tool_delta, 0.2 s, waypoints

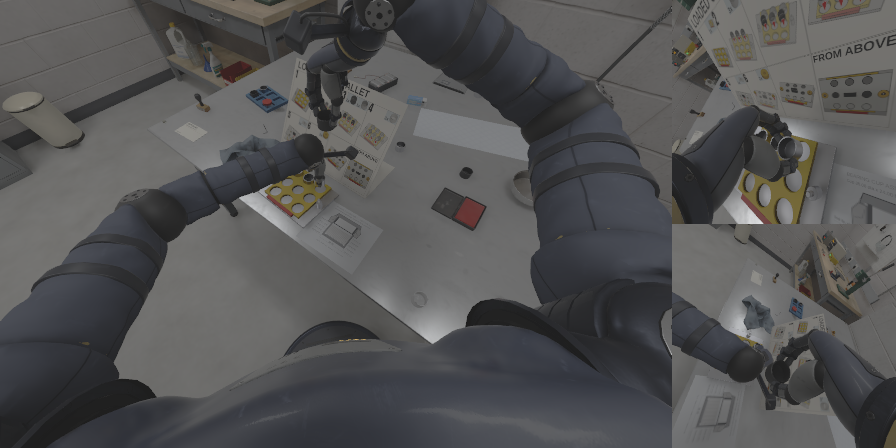R -19 267 413, 0 100 0, -57 0 82, 31, tips 15 23 124, 24 69 126, 6 69 125, -10 43 56, -22 42 51. L -54 538 497, 0 100 -1, 6 -1 -100, 33, tips 15 -21 124, 24 -69 126, 6 -69 126, -10 -41 61, -21 -41 55. Base. Camera 1356, 0 86 51, 100 0 0

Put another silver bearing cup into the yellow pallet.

R501500500500500500485t502514497i499492498m500495499r500500500l500500500 L502499508501500499485t500494499i500502500m500503499r500500500l500500500 B500500500
